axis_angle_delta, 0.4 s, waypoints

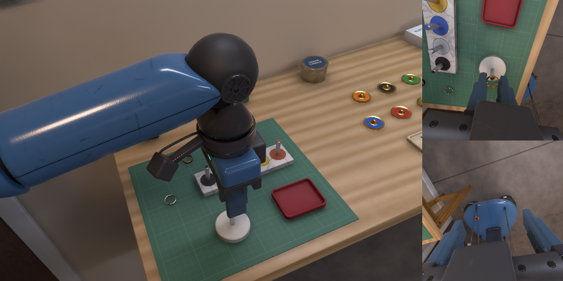R 494 -95 184, 0 0 -100, 0 -100 0, 94. L 479 259 72, 0 0 -100, 8 -100 0, 20. Base. Camera 409 -35 489, 12 71 -69, 96 -26 -9

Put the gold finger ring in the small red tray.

right position: 0.0 0.0 0.0
left position: 6.1 0.8 1.2; gripper: 1.4
base: 0.0 0.0 0.0
